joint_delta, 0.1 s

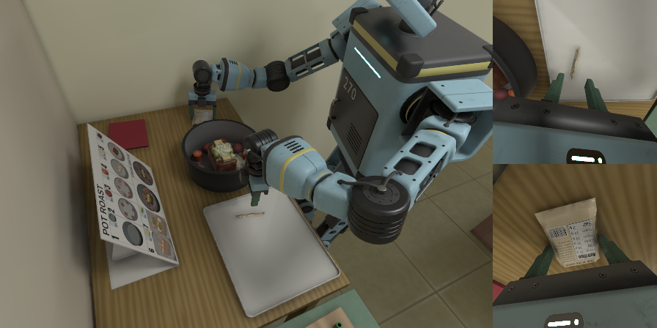R joints 52 15 -14 58 25 -99 101, 559 -309 18, 1 7 -100, -99 12 0, 85. L joints 94 43 -101 105 84 -78 -114, 428 202 112, 0 0 -100, -4 100 0, 40. Torso joints 519. Base. Camera 579 716 808, -16 -67 -72, -99 14 8

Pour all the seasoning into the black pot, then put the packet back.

R500500500501500500500498 B500500500
